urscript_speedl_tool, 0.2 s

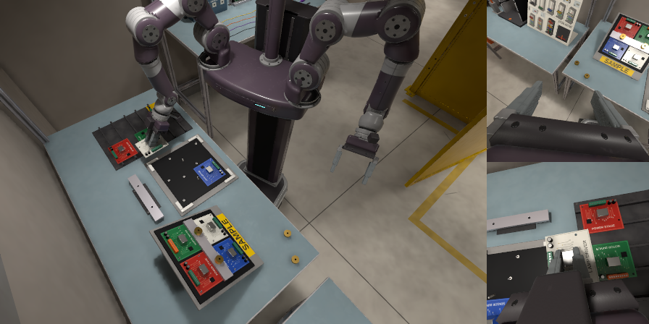R -385 885 706, -45 81 -37, -65 -1 76, 21. L 357 734 455, -31 68 -66, -89 4 46, 94. Base. Camera 1835, 1 83 56, 100 -1 0

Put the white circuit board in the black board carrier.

speedl(in_tool([-0.023, -0.113, -0.007, 0.85, 0.00, -1.17]), a=5) # right
rq_move(222) # right
speedl(in_tool([0.000, 0.000, 0.000, 0.00, 0.00, 0.00]), a=5) # left
rq_move(0) # left
set_base([0.000, 0.000, 0.00])
